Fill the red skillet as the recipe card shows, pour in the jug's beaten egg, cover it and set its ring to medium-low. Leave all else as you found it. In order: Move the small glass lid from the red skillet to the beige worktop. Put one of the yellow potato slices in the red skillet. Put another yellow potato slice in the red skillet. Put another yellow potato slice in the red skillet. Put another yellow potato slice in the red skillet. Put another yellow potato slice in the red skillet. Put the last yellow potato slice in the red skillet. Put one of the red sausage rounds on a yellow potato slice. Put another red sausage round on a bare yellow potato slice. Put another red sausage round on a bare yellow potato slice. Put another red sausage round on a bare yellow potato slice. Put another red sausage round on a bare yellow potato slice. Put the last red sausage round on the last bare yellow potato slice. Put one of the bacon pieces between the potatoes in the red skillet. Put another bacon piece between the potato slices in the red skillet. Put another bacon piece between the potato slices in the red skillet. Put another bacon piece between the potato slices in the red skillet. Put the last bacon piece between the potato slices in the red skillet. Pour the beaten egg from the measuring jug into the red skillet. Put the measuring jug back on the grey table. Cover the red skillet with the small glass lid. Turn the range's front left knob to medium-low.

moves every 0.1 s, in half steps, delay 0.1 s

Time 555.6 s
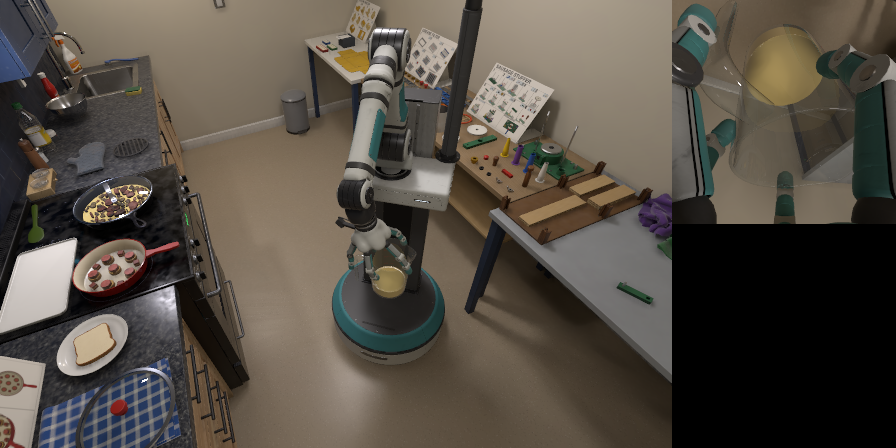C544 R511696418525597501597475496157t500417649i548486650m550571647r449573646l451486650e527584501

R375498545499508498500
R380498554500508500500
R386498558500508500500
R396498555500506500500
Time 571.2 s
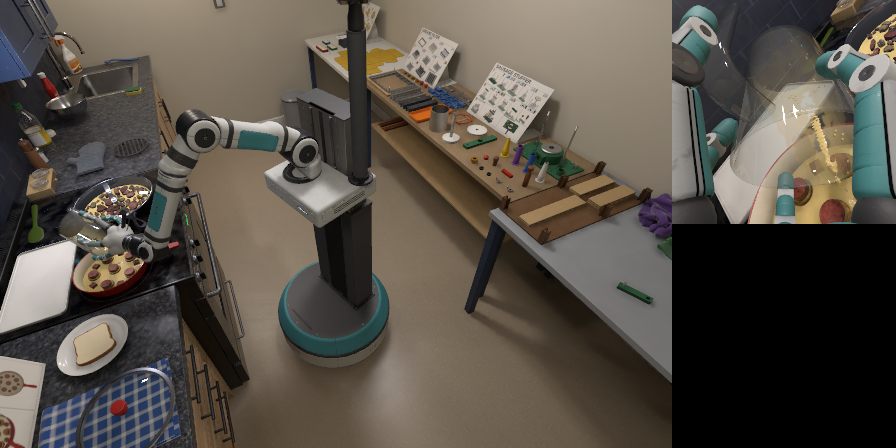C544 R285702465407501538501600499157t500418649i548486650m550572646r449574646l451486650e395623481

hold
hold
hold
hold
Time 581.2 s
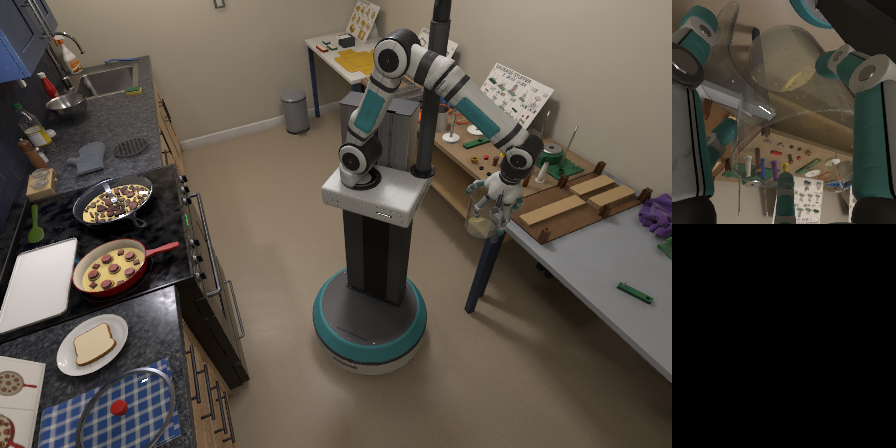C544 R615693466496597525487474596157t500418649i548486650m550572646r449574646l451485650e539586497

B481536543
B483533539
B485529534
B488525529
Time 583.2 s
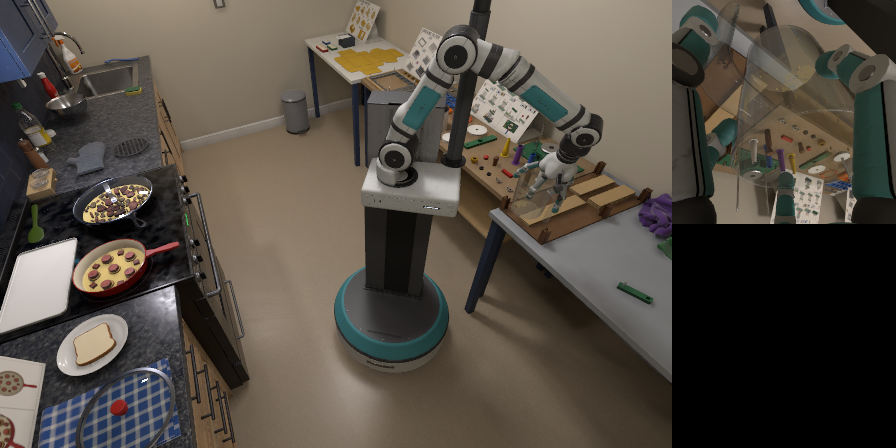C544 R660697485495597523484477596157t500418649i548486650m550572646r449574646l451485650e577590501

R593536490496546500500
R593536490495550498500
R593536490495554498500
R593534490496556497500
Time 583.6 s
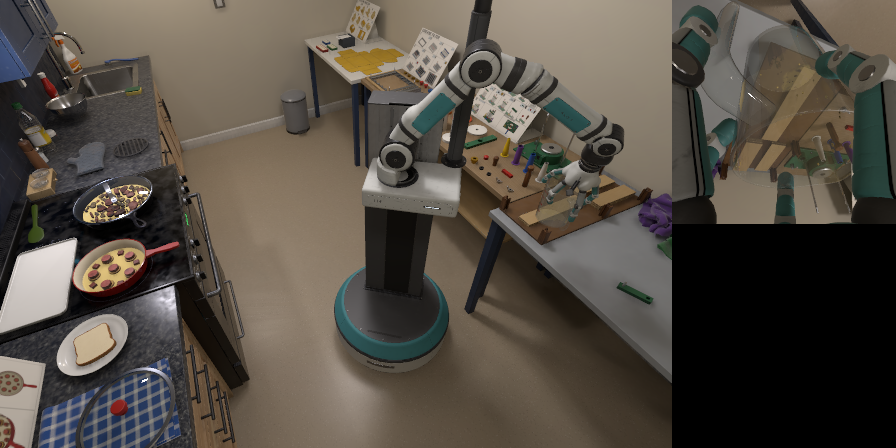C544 R681706483502598520522480596157t500418649i548486650m550572646r449574646l451485650e592599498

R595536489498556496500
R595536489500554496500
R593540490502554495500
R589544490502552495500
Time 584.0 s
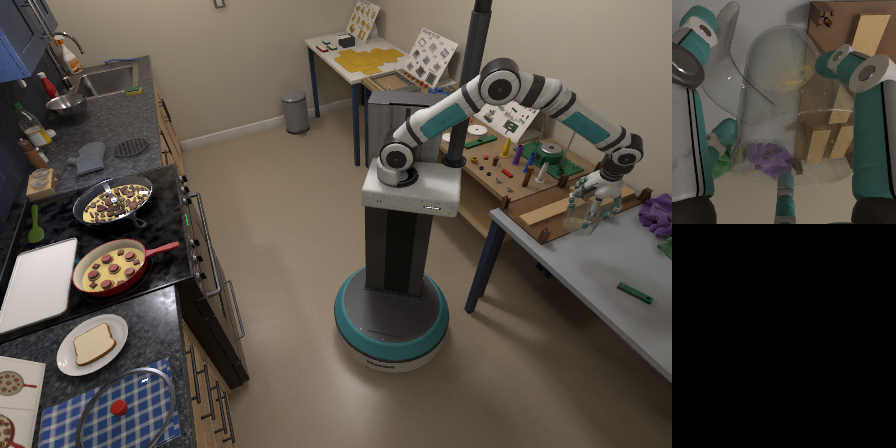C544 R703715480512598516559480579157t500418649i548486650m550572646r449574646l451485650e606612495

R578554491502548495500
R563562492502544495500
R542566495504536494500
R523566498504528494500
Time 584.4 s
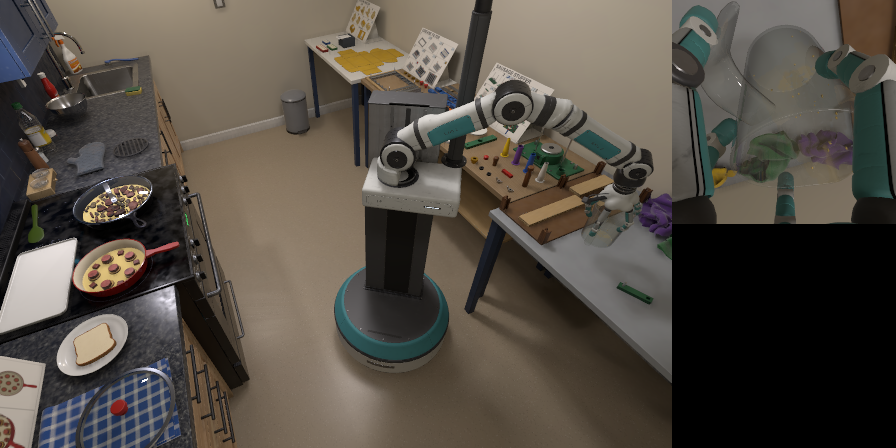C544 R718729479519597513580477555157t500418649i548486650m550572646r449574646l451485650e615626494

R510558497500516496500
R502548499499506498500
R497526499
hold
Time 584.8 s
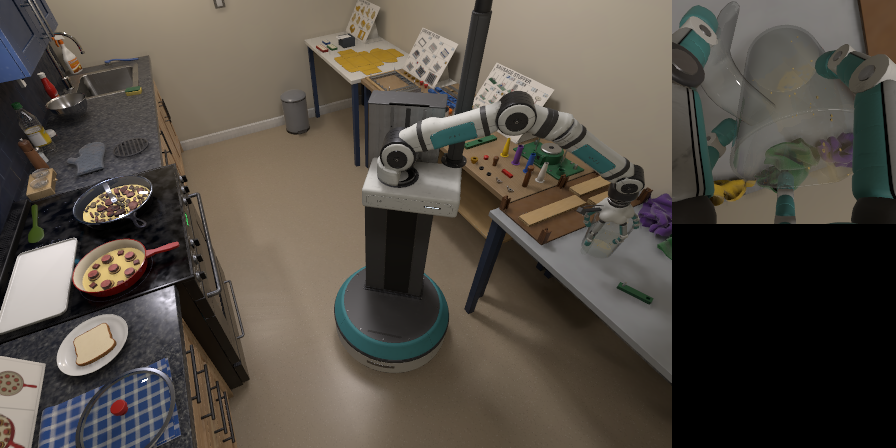C544 R720740479521597512584476549157t500418649i548486650m550572646r449574646l451485650e618632494

hold
hold
hold
R498498501
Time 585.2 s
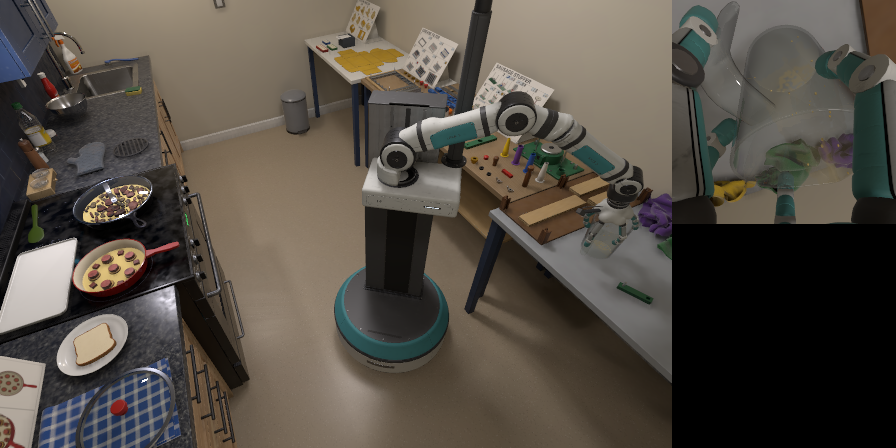C544 R720740478521597512584476549157t500418649i548486650m550572646r449574646l451485650e618631494

hold
R496498500
hold
hold
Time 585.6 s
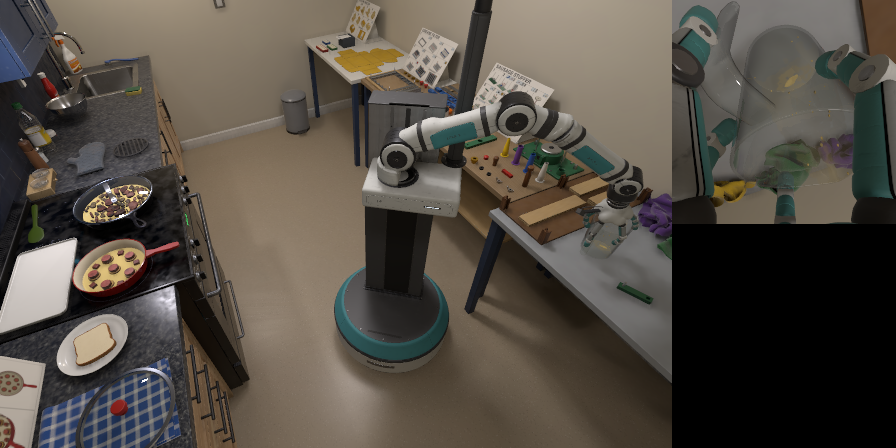C544 R719740478521597512584476549157t500418649i548486650m550572646r449574646l451485650e618631494

R497496499
hold
hold
hold
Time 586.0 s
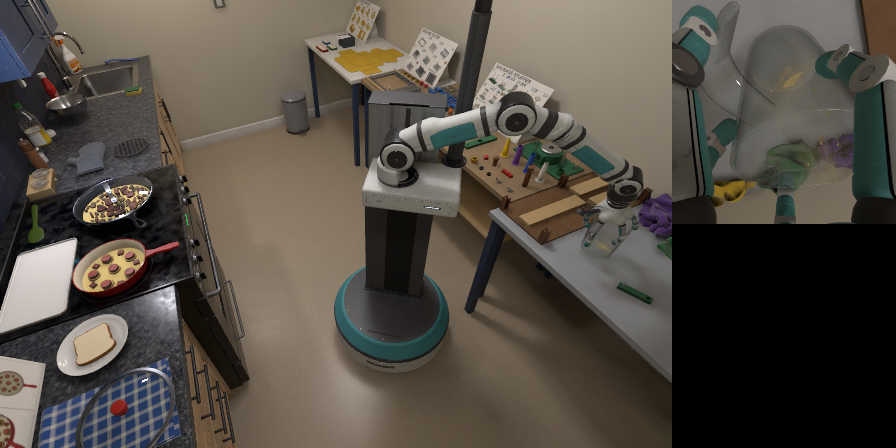C544 R719740478521597512584476549157t500418649i548486650m550572646r449574646l451485650e618631494

hold
hold
hold
hold
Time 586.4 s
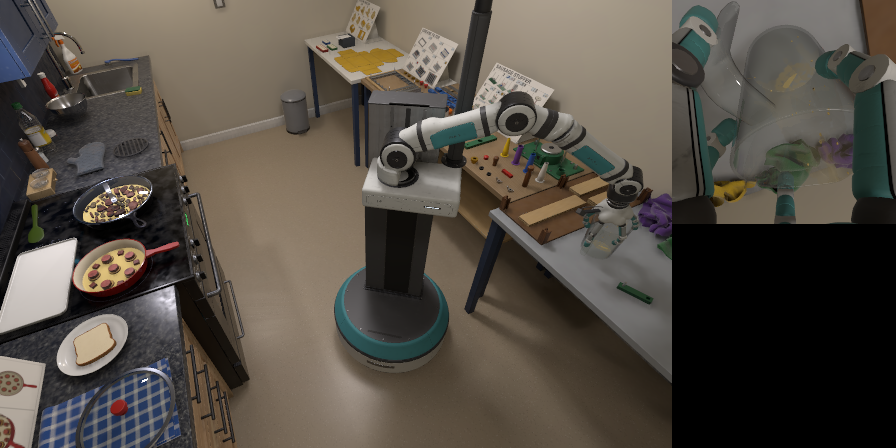C544 R719740478521597512584476549157t500418649i548486650m550572646r449574646l451485650e618631494

R498518501
R498538501
R498540501
R500528500501500497500
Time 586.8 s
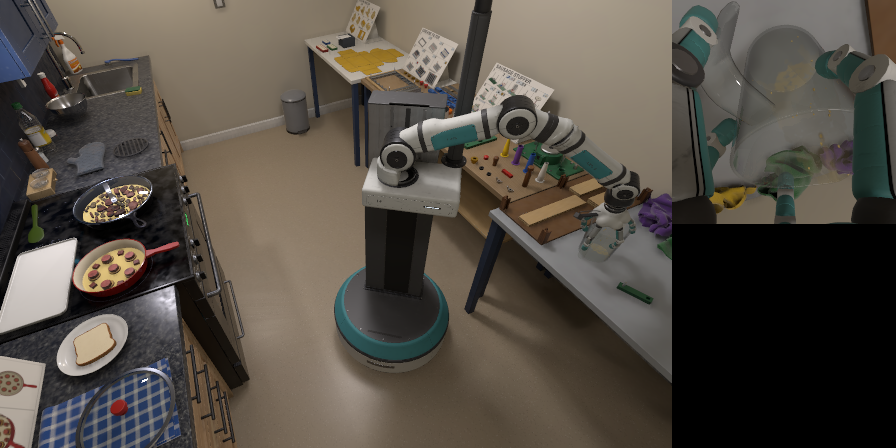C544 R720747478521597512584476549157t500418649i548486650m550572646r449574646l451485650e620635493

R498514501
hold
hold
hold
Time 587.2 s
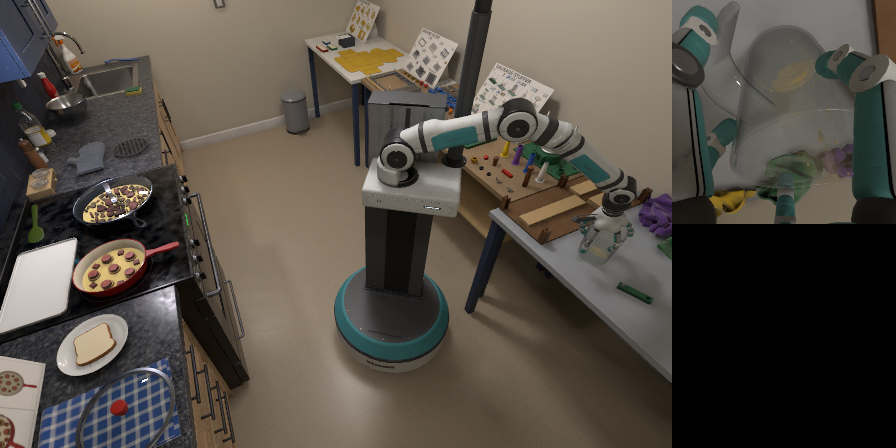C544 R720749479522597512584475549157t500418649i548486650m550572646r449574646l451485650e620636493

Rt500521504i501499500m495490504r507488504l500499500
Rt500480492i518494500m509512494r492511493l482494500
Rt500472486m511514492r490512492
Rt500473485i518494498m511514490r489513490l482494498
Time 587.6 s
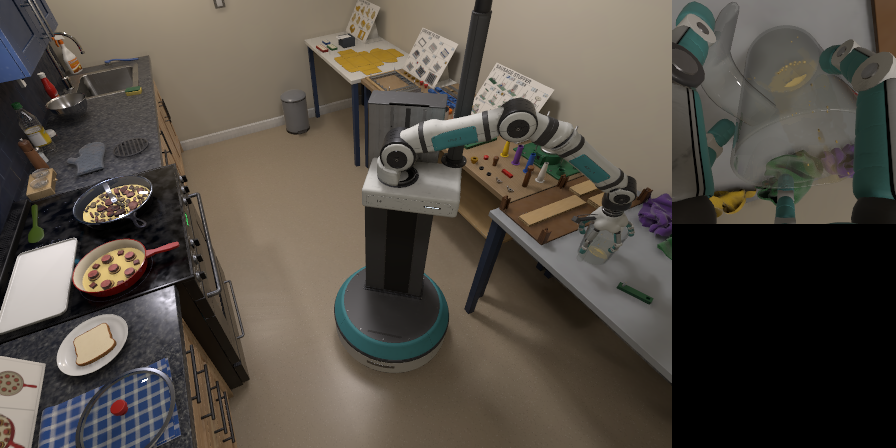C544 R720749479522597513584475549158t500402643i560481651m557581643r443581642l439481651e620636493

Rt500483488i515495497m504505496r496504497l484495497
R497498499t500498498i510496497m499497501r501497502l491496497
Rt500504503i505498498m497494504r503494505
Rt500506504
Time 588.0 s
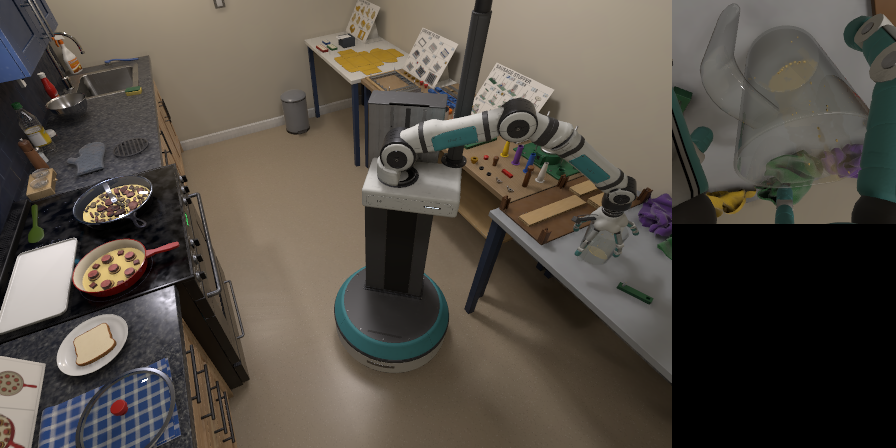C544 R720749479522597513584475549158t500390635i574477648m560583640r440583640l426476648e620636493

Rt500504502l500500499
hold
hold
hold
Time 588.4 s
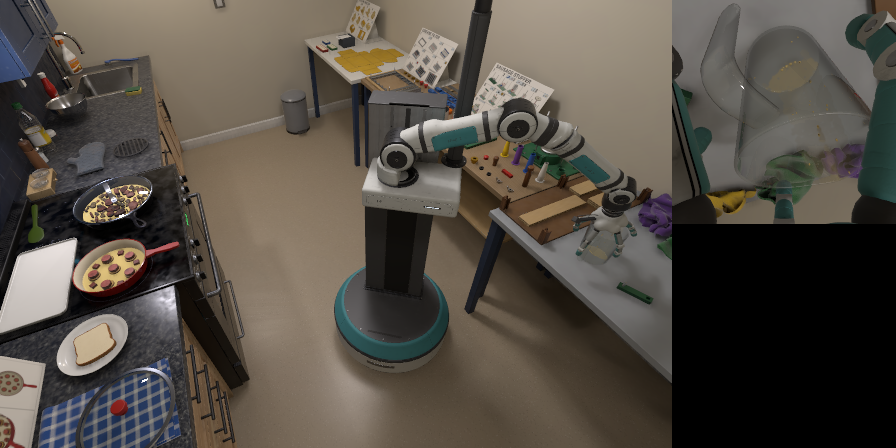C544 R720749479522597513584475549158t500394637i574477647m558581642r441581642l426476647e620636493

hold
hold
hold
hold
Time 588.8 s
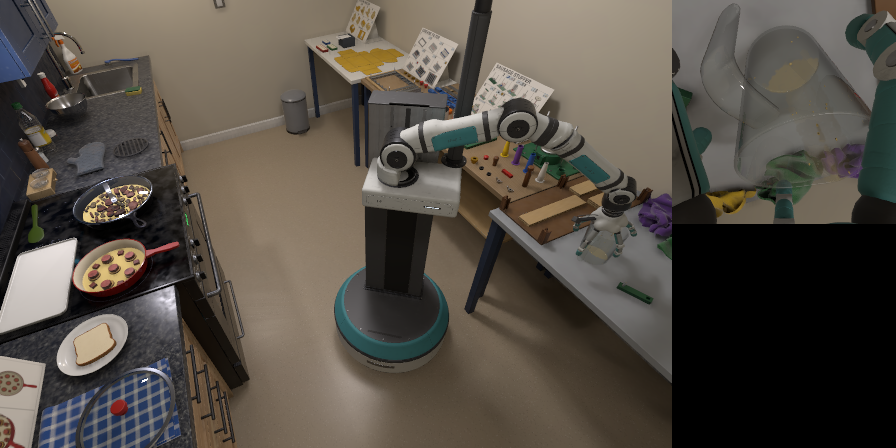C544 R720749479522597513584475549158t500394637i574477647m558581642r442581642l426476647e620636493

hold
hold
hold
hold
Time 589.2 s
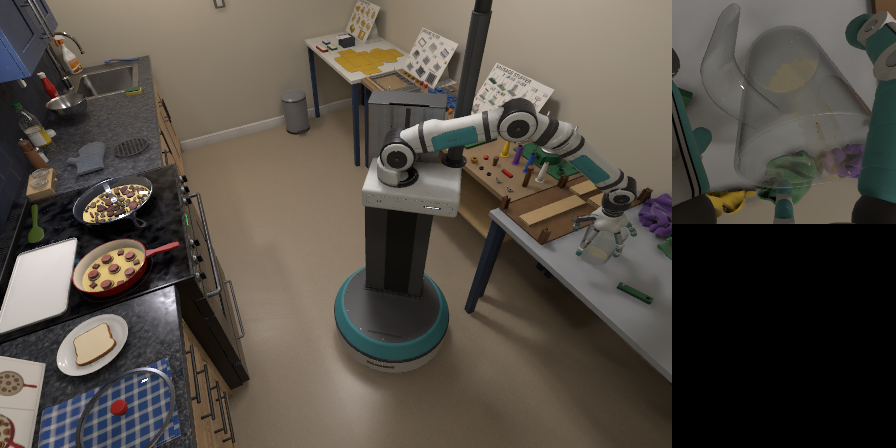C544 R720749479522597513584475549158t500394637i574477647m558581642r442581642l426476647e620636493

R497462499
R496424500
R493394499500502500500
R483384497
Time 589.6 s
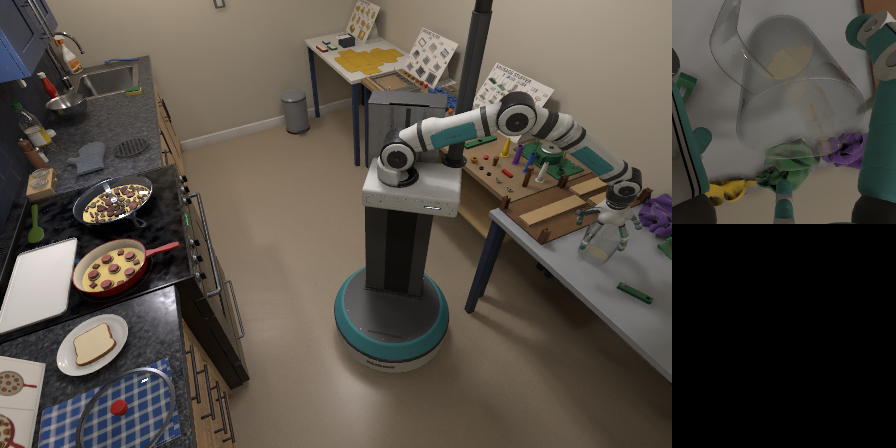C544 R719735478522597512584475548158t500394637i574477647m558581642r442581642l426476647e616628494

R455386486499508503500
R423404475497514504500
R397432466497518504500
R380460459498518505500
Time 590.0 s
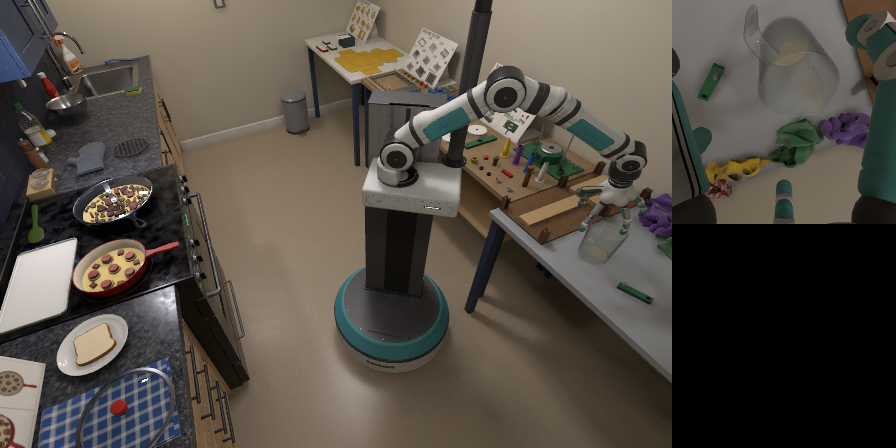C544 R704714473522597509588476540158t500394637i574477647m558581642r442581642l426476647e602608495

R372476458497518508500
R372480458496520506500
R372478458498522505500
R371478459499522507500
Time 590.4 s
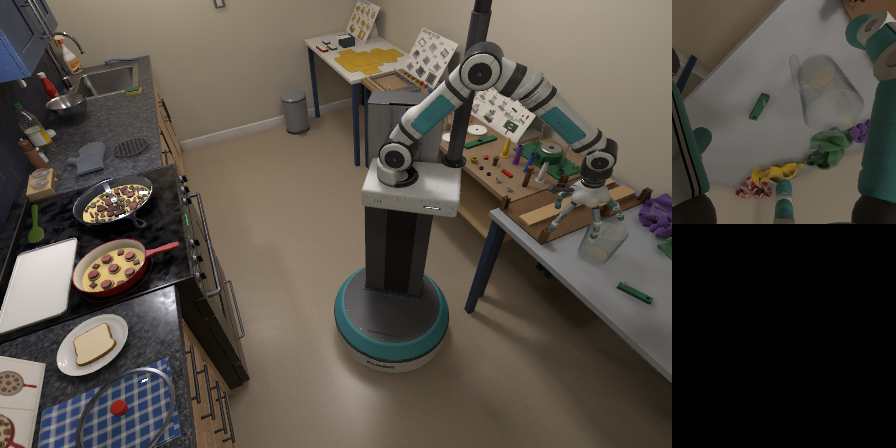C544 R676709464520598504594480527158t500394637i574477647m558581642r442581642l426476647e583594496

R371480459497524508500
R372480458497524508500
R373480455500524509500
R375482450500524509500
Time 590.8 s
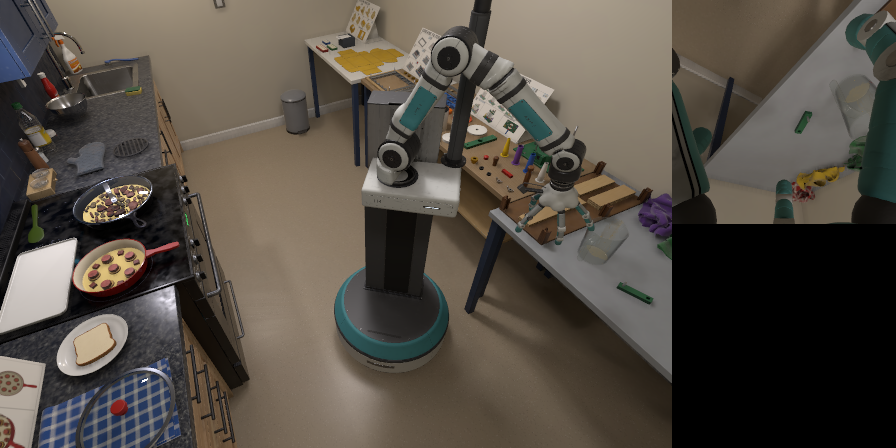C544 R652705456516599500598484511158t500394637i574477647m558581642r442581642l426476647e570587498

R379486439500524509500
R385490429500524509500
R392494419499524507500
R395498413499524507500
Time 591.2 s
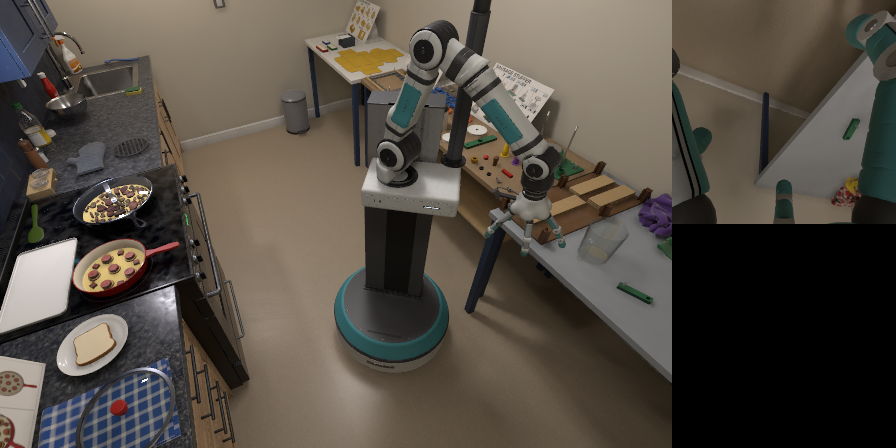C544 R626702441511599498599489493158t500394637i574477647m558581642r442581642l426476647e557583500

R397498412502522508500
R394498416502522508500
R387494424501522506500
R380490436501522506500
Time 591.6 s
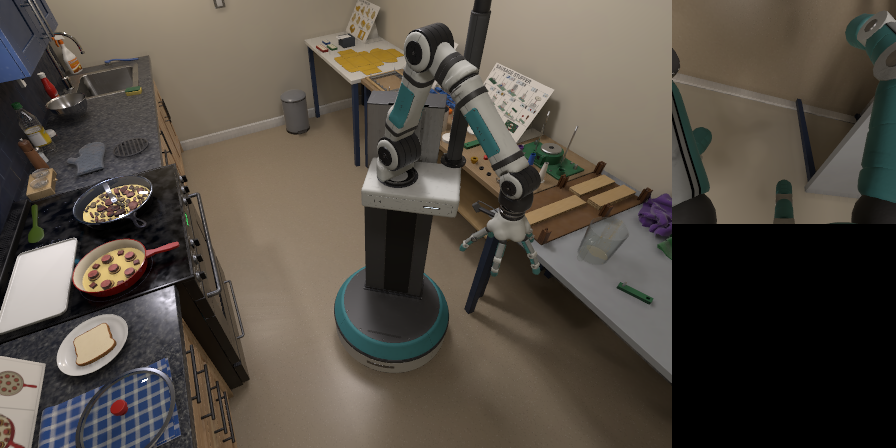C544 R599702421506600498596494474158t500394637i574477647m558581642r442581642l426476647e552583495

R374488452501522506500
R375488463501520506500
R380486469501516506500
R391486473501514506500
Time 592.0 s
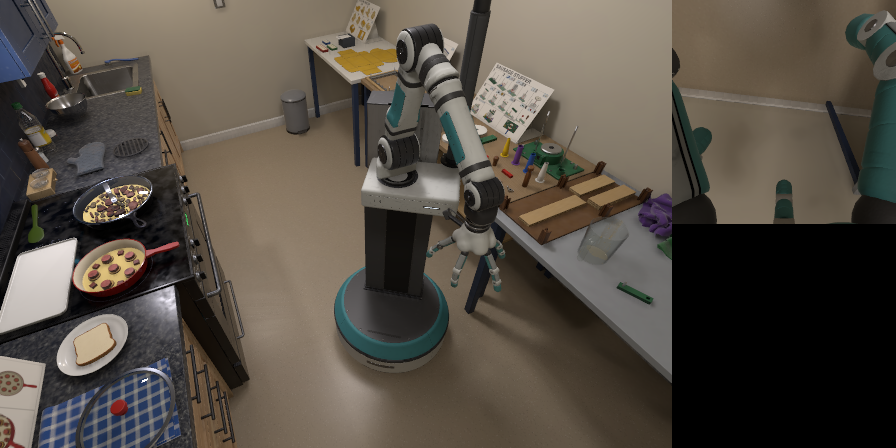C544 R572699412503600499592497460158t500394637i574477647m558581642r442581642l426476647e546583496

R405488478501512506500
R421492483502510504500
R453496490
hold
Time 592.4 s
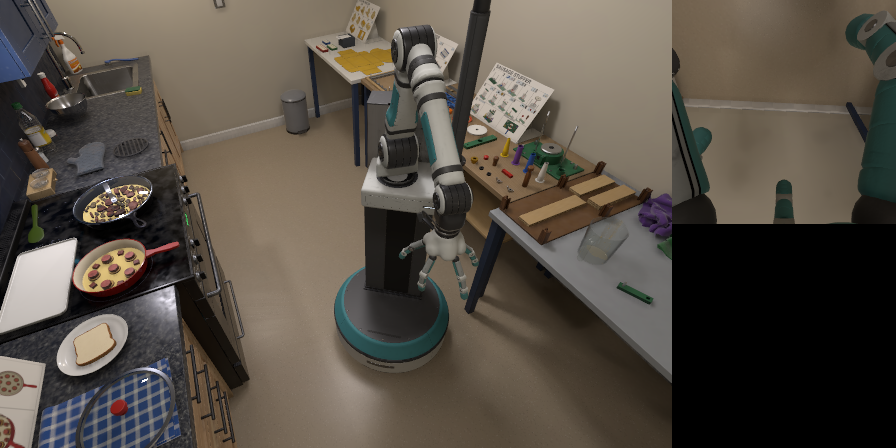C544 R556697408501600500589499454158t500394637i574477647m558581642r442581642l426476647e543583495

hold
R499498503
hold
hold
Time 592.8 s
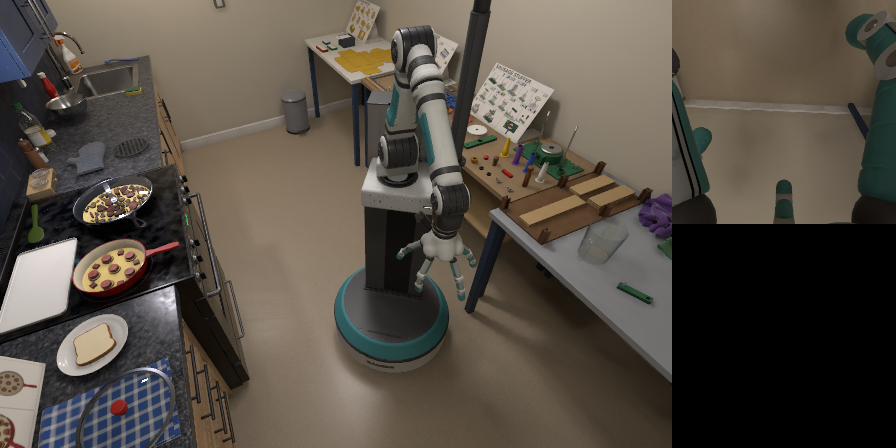C544 R556697408500600500589500454158t500394637i574477647m558581642r442581642l426476647e543583495

hold
hold
R500498504
hold
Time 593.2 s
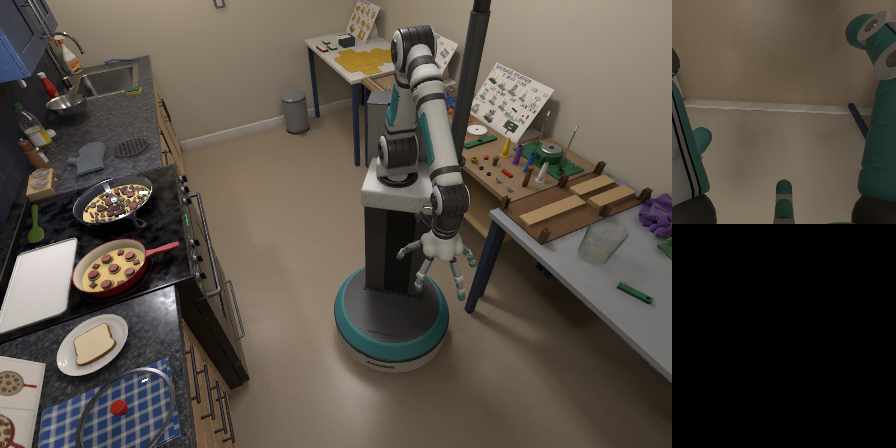C544 R556697408500600500589500454158t500394637i574477647m558581642r442581642l426476647e543583495

hold
hold
B502499498
B507496493
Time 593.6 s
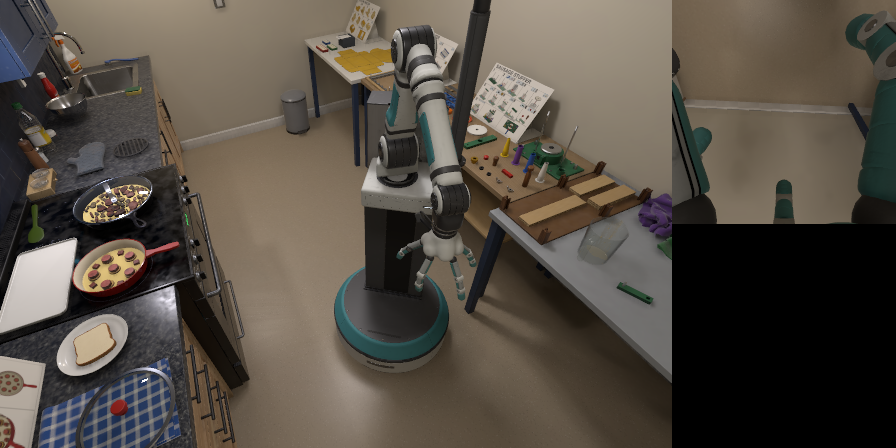C544 R556697408500600500589500453158t500394637i574477647m558581642r442581642l426476647e543583495

B513491485
B520486477
B527482470
R495500498 B533478463
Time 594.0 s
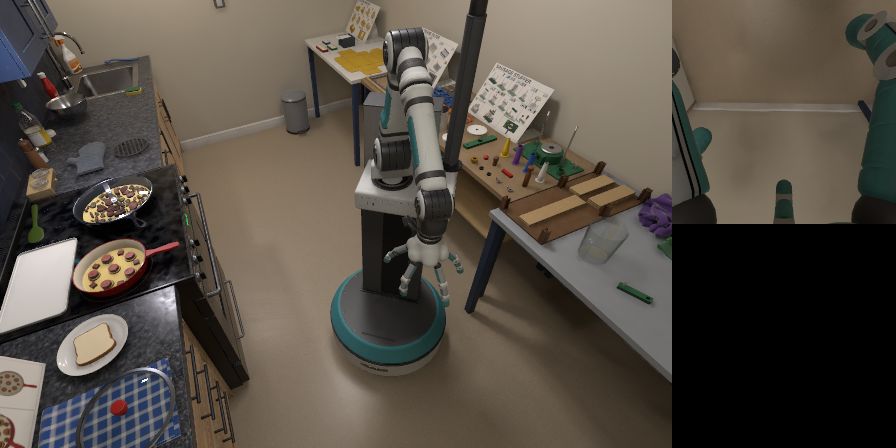C544 R543697402500600500586500449158t500394637i574477647m558581642r442581642l426476647e537583491

B538474457
B543471452
B546469448
B549466444
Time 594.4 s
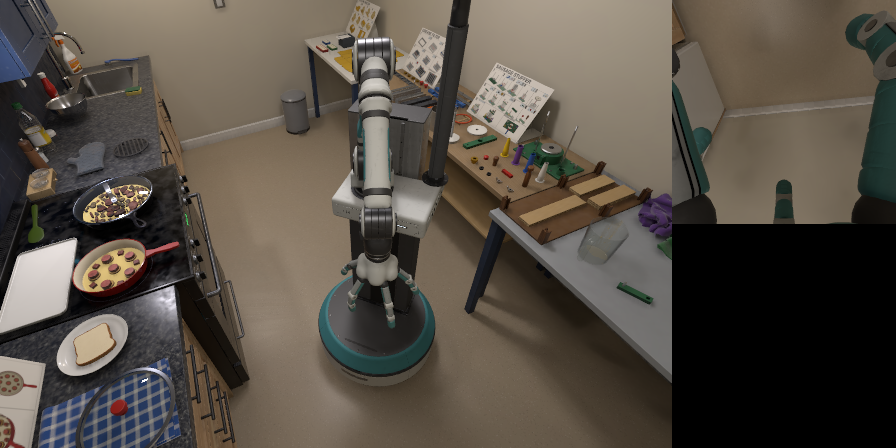C544 R509697390500600500578500437158t500394637i574477647m558581642r442581642l426476647e517583479

B551464442
B551464441
B551464440
B551464441
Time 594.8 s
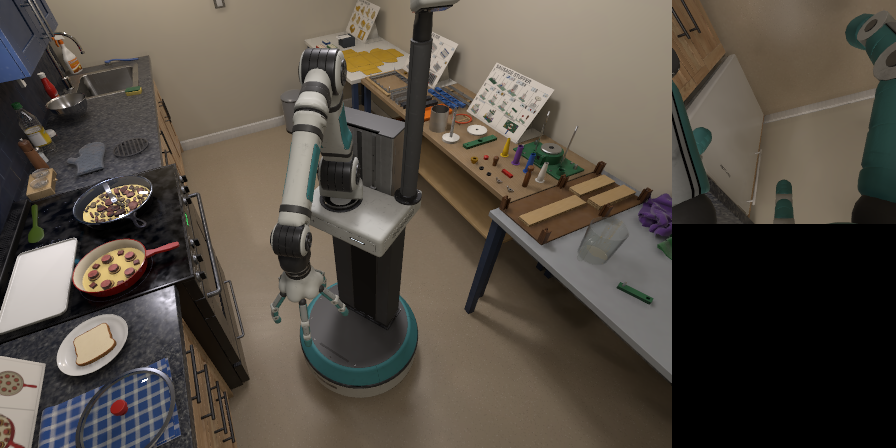C544 R457697381500600500564500423158t500394637i574477647m558581642r442581642l426476647e479583466

B549465444
B546468447
B543471451
B539474456
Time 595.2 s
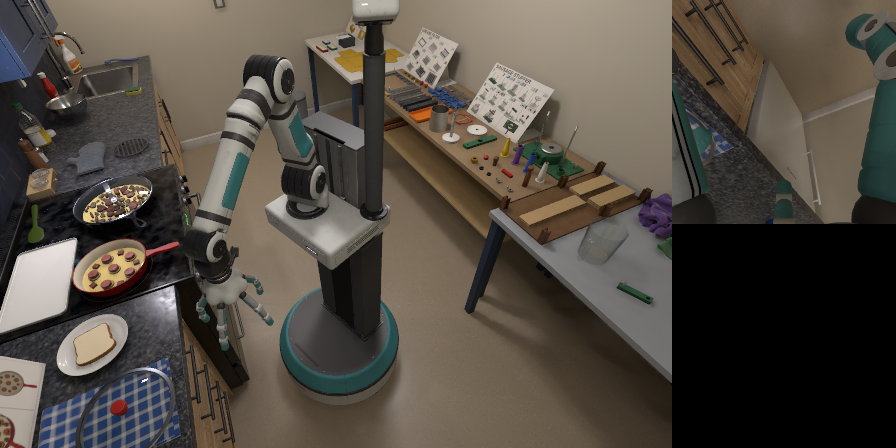C544 R414697382500600500550500413158t500394637i574477647m558581642r442581642l426476647e450583462

B533477462
B527481469
B522486476
B515491483
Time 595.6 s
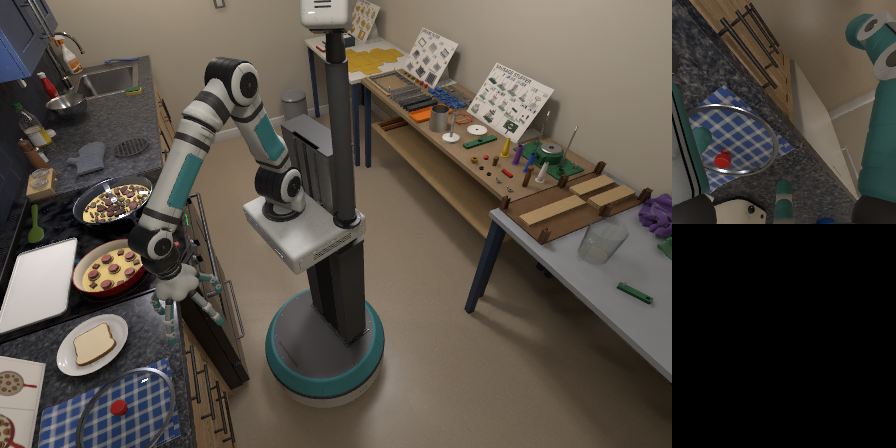C544 R388697386500600500541500409158t500394637i574477647m558581642r442581642l426476647e432583462

B508495491
hold
hold
hold
